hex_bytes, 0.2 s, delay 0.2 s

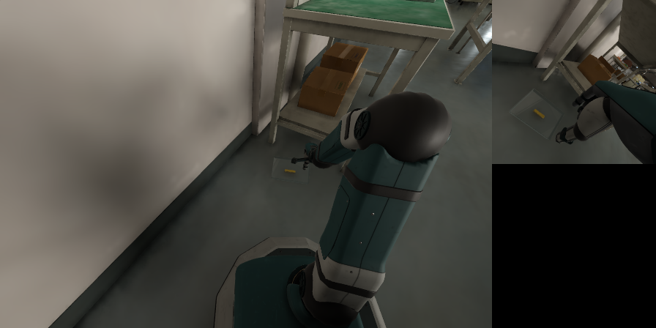R 273 633 552, 4 98 17, 22 -17 96, 43, tips 15 11 127, 15 88 128, 5 49 101. Base. Head 0 50. Camera 972, 0 77 64, 100 0 0

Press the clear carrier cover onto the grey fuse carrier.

8008008008008008000008008008008007FA80C7FE831800800800800800800
